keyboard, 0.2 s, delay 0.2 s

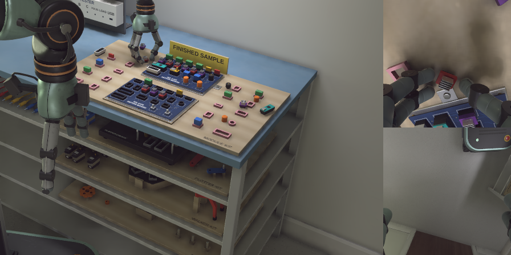R -174 515 677, 0 100 0, 13 0 99, 126, tips 0 -75 146, 12 74 147, -12 74 147. L -101 771 1567, 4 99 -16, 82 6 56, 27, tips 0 23 146, 12 -22 147, -12 -22 147. Base. Camera 1584, 4 55 83, 100 -6 0

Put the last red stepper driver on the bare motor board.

L> x11 thumb 0 -6 0 index 0 5 0 middle 0 5 0
